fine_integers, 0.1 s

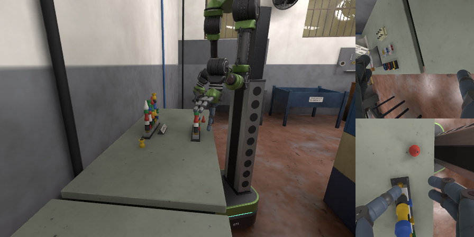R 195 -105 155, -15 6 -99, -94 31 16, 40, tips 0 -29 145, 12 28 147, -12 28 147. L 405 523 243, 52 49 -70, -51 -47 -72, 126, tips 0 75 145, 12 -74 147, -12 -74 147. Base. Camera 661 1187 462, -20 -93 -29, -98 21 0
19465,-10491,15478,17853,-24733,-2037,3978,0,-2866,14507,1152,2827,14670,-1152,2817,14695,40475,52290,24257,-21795,9540,-3952,12610,0,7518,14543,1152,-7409,14653,-1151,-7409,14653,0,0,0

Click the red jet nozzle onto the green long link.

16397,-13588,10656,17908,-24659,-1947,4035,0,-2807,14489,1152,2878,14596,-1151,2780,14687,40489,52298,24240,-21796,9538,-3953,12610,0,7519,14543,1152,-7410,14652,-1151,-7410,14652,-4,-6,-1
